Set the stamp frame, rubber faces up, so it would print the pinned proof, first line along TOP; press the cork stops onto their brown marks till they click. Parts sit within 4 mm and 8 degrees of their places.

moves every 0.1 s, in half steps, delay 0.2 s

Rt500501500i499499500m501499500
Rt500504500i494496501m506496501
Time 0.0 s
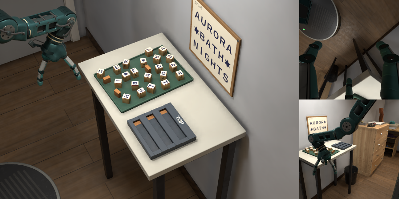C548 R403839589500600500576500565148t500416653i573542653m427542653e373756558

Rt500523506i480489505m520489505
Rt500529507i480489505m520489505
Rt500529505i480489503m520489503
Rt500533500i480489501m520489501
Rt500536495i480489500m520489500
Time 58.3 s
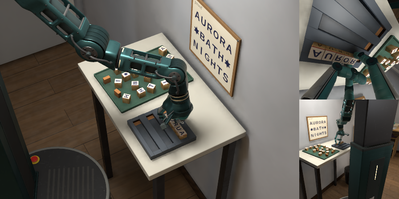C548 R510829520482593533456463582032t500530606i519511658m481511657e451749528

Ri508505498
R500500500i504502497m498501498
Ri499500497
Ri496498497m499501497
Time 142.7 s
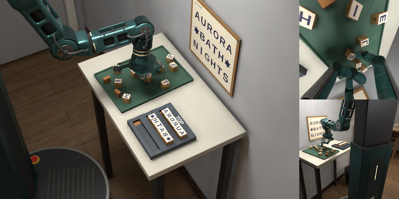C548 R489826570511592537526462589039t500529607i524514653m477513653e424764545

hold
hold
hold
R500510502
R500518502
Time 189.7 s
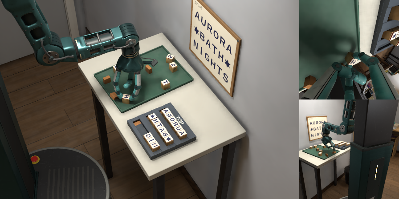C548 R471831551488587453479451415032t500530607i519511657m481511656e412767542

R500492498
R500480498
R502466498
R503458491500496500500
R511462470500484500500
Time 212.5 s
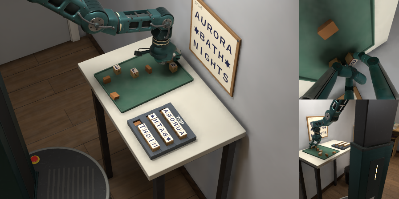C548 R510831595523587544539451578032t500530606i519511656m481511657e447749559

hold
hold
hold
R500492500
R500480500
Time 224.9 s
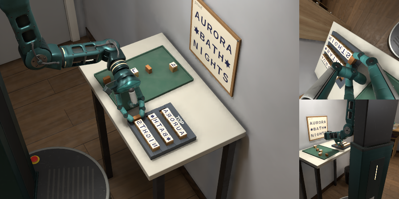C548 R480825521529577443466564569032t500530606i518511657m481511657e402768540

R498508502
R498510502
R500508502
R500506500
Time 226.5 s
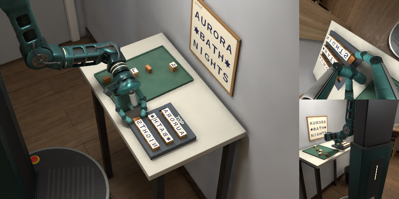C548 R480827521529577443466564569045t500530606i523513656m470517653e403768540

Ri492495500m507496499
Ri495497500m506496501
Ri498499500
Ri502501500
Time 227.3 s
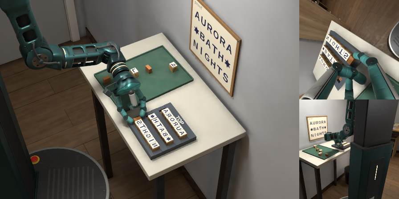C548 R480826521529577443466564569038t500530606i521512657m476514652e402768540

R484470527514498508500i500500497
R471480552529498515500
R457494577545498523500i499500498
R449500594552496528500
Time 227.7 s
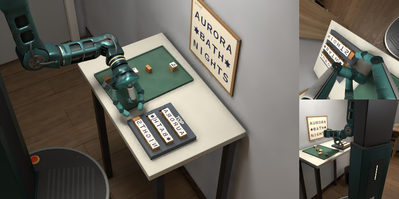C548 R476821527524584452462554575040t500530607i523514654m476514652e398768538

R445504601556494531500i500500499
R443506603558494532500
R443506603556496533500
R448510596552496529500
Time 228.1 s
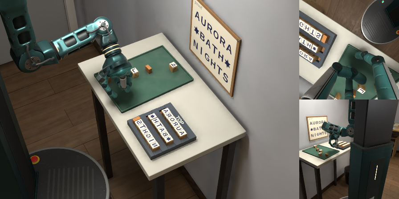C548 R466822546508599485452517586040t500530606i523513653m476514652e396768537

R456514585547496526500
R470516558534498518500
R483516531518500511500
R492512512
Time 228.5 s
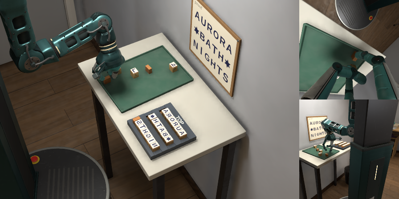C548 R455824567488597520450477583040t500530607i523513653m476514652e396768537

R498504502502500502500
hold
hold
R500510502500496502500
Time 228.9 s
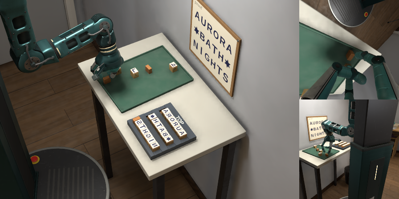C548 R453826569485596525451471582040t500530606i523513653m476514652e396768537

R500520502502494502500
R502522502502496500500
R500520500
R500514500
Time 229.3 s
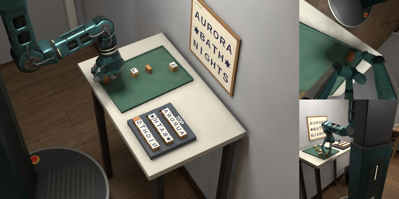C548 R453829570484595525449470580040t500530606i523513653m476514652e396768537

R500508498
hold
hold
hold
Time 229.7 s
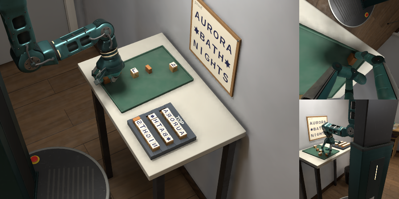C548 R453831570484595525448470580040t500530606i523513653m476514652e396768537

hold
Ri491495500m509495501
Ri491495501m508495502
Ri491495500m508495501
Ri490494499m509495500
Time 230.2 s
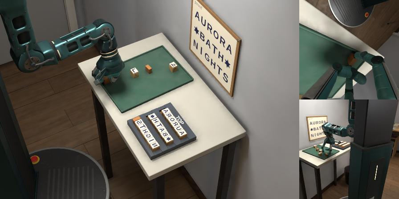C548 R453831570484595525448470580034t500530606i519511654m480512654e396768537

Ri488493498m511494499
Ri488493497m511493498
Rm512493497
Rm512493496
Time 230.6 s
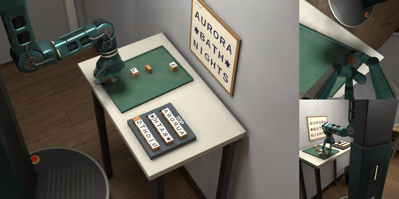C548 R453831570484595525448470580032t500530607i518510656m480511657e396768537

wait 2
R498494502
R500482500
R504466497
R508458490
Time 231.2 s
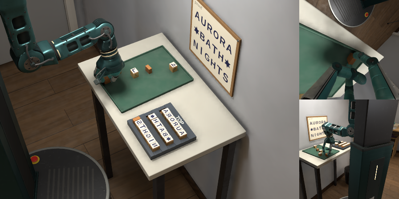C548 R453830570484595526449470580032t500530606i518510657m480511657e396768537

R527464469
R549476443498502500500
R569488421498506500500
R581496407498506500500
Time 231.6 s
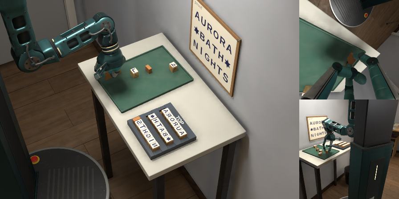C548 R456823567484595525448470580032t500530606i518510657m480511657e397768537

R588500401498506498500
R588500399498506498500
R586500400498506498500
R581500407498506498500
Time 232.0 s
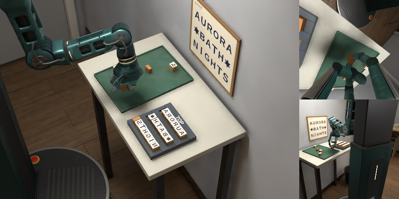C548 R473821548485596526452470583032t500530607i518510657m480511657e408768539

R566500425
R548502447498502498500
R525510471
R508518490
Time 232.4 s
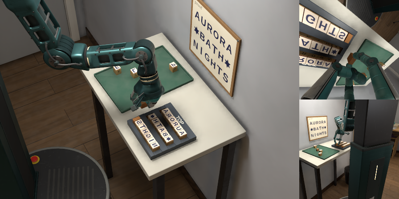C548 R489821528486596526455471584032t500530606i518510657m480511657e424764535

R500520500
R500518502
R500512500498500498500
hold
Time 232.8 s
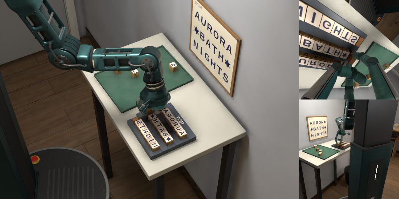C548 R493825525487596525455472585032t500530607i518510657m480511657e427763534

hold
hold
R500500500498502498500
R502500498493502497500
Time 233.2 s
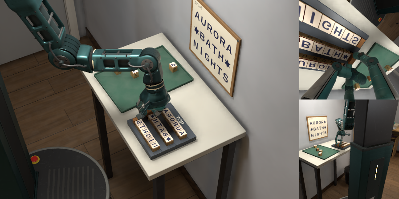C548 R493826524487596524455473585032t500530606i518510657m480511657e427763534

R503502495
R503504495
R502504498
R500506500
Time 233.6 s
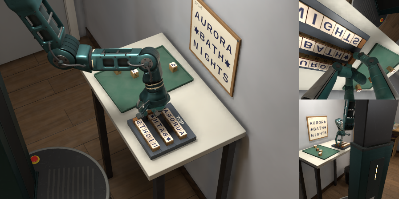C548 R493826524489597522456476586032t500530606i518510657m480511657e426763534

R498508502
R498510502
R498510502
hold
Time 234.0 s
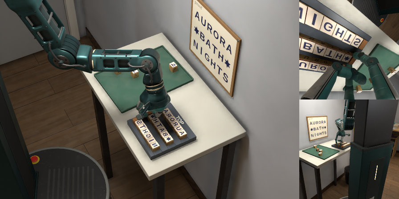C548 R493828524489597522456476586032t500530606i518510657m481511657e426763534

R500502500
R500502500
hold
hold
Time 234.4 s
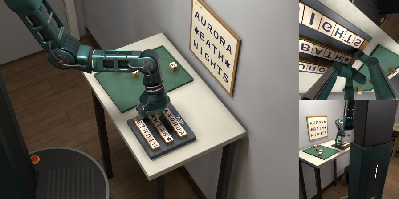C548 R493829524489597522455476586032t500530606i518510657m481511657e426763534

Ri502501500m496503498
Ri504502500m492505498
Ri505503500
Rm492505498
Ri502501499m498501497
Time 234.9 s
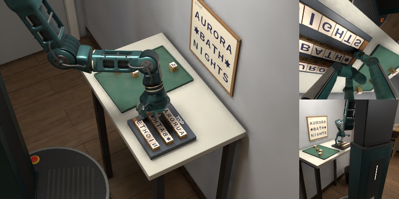C548 R493829524489597522456476586035t500530607i520511657m478513656e426763534

Ri500500497m502499497
Ri501501497m504498498
Ri501501497
Rm502499500
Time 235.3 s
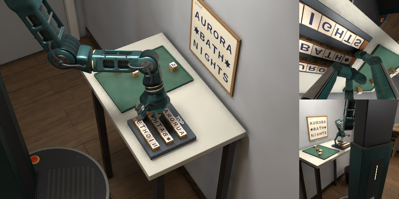C548 R493829524489597522456476586041t500530606i522513656m473516653e426763534

hold
hold
R500490500
R500480502
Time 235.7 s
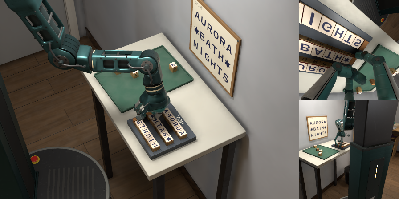C548 R493829524489597522456476586040t500530606i523514653m476514652e426763534

R498474513502508500500
R497476531504522501500
R493486564509548503500
R490496595513570504500
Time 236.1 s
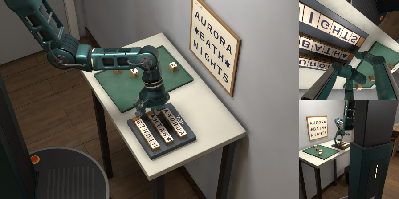C548 R493825526490597523459475588040t500530606i524514653m476514652e426763535

R486502616515584503500
R486502626516592499500
R484502631518594497500
R484504631517592495500
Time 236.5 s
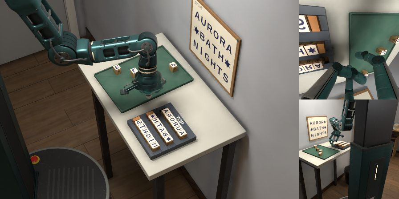C548 R491824551508594534518465592040t500530606i524514653m476514652e423764540

R485506624515586493500
R487510614513578492500
R492514583509556494500
R496516547508530497500
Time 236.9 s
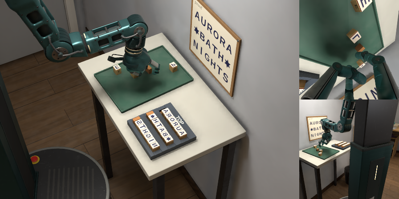C548 R488825577535589529566454560040t500530607i524514653m476514652e418765546

R500510520506512499500
hold
hold
hold
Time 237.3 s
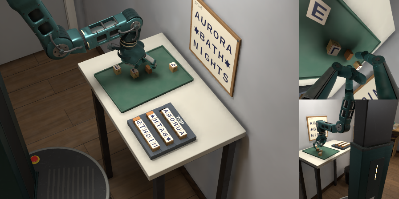C548 R488827583540588526573452548040t500530606i524514653m476514652e418765548

R500508502500496498500
R500516502
R500520500500496500500
R502518500
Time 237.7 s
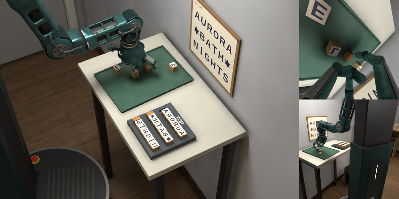C548 R488829584540587527572451550040t500530606i524514653m476514652e418765548

R500514500
R500508500
R500504500
hold
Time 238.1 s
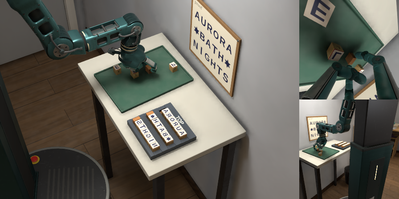C548 R488832584540587528571451550040t500530606i524514653m476514652e418765548

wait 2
Ri492495501m508495501
hold
Ri491495500m508495501
Ri489494498m510494499
